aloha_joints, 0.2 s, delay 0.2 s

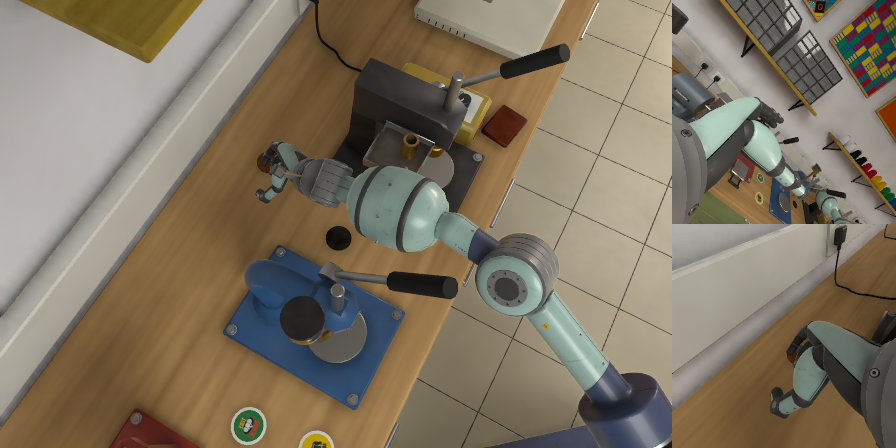R joints -47 119 -1 44 121 -29 94, 535 -861 67, 67 -3 -74, -23 -96 -16, 38, tips 16 10 114, 15 83 115, 6 44 74, -10 40 66. L joints 78 31 -12 105 91 -71 87, 478 105 471, -18 -98 -5, -98 19 -7, 96, tips 15 12 123, 21 -106 124, 4 -106 125, -13 -107 122. Torso joints 259. Camera 490 -375 991, -8 -37 -93, -98 20 1
[1.355, 0.541, -0.218, 1.829, 1.580, -1.239, 1.527, 1.00, 0.015, 0.012, 0.123, 0.021, -0.106, 0.124, 0.004, -0.106, 0.125, -0.013, -0.107, 0.122, -0.829, 2.075, -0.016, 0.764, 2.117, -0.513, 1.642, 0.40, 0.016, 0.010, 0.114, 0.015, 0.083, 0.115, 0.006, 0.044, 0.074, -0.010, 0.040, 0.066, 0.259]

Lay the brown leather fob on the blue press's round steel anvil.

[1.355, 0.540, -0.217, 1.829, 1.581, -1.239, 1.526, 1.00, 0.015, 0.012, 0.123, 0.021, -0.106, 0.124, 0.004, -0.106, 0.125, -0.013, -0.107, 0.122, -0.908, 2.110, -0.114, 0.765, 2.093, -0.466, 1.831, 0.40, 0.016, 0.010, 0.114, 0.015, 0.083, 0.115, 0.006, 0.044, 0.074, -0.010, 0.040, 0.065, 0.259]
